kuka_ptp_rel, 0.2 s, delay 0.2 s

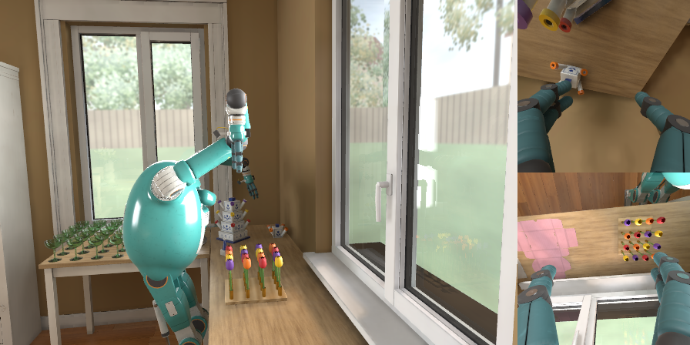R joints 127 9 78 101 55 116 -7, 287 -417 557, 0 0 -100, 0 100 0, 126, tips 0 -75 146, 12 74 147, -12 74 147. L joints 64 101 -71 71 -71 65 88, 426 665 267, 25 5 -97, -23 97 -1, 85, tips 0 52 145, 12 -51 147, -12 -51 147. Torso joints 486. Base. Camera 242 -1602 656, 10 99 -10, 99 -10 -2

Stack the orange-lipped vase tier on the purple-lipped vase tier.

R: PTP_REL {A1 0.03, A2 -0.04, A3 -0.03, A4 0.06, A5 -0.05, A6 0.00, A7 -0.04}
L: PTP_REL {A1 -0.04, A2 0.03, A3 -0.01, A4 0.00, A5 0.06, A6 -0.03, A7 -0.05}
L: GRIP(85.8)
SET_base({forward 0.0, left 0.0, turn_left -4.69})
